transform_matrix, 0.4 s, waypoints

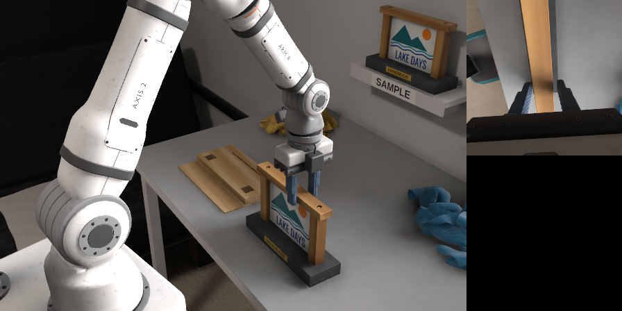R 515 -34 163, 0 0 -100, 98 -20 0, 41. Base. Camera -210 -666 796, 57 66 -49, 75 -66 -3
matrix: 0.196 0.981 0.003 0.515 0.981 -0.196 0.002 -0.034 0.003 0.003 -1.000 0.163; gripper: 0.041
base: 0.000 0.000 0.000

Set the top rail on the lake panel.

matrix: 0.196 0.981 0.004 0.515 0.981 -0.196 0.002 -0.034 0.003 0.003 -1.000 0.175; gripper: 0.086
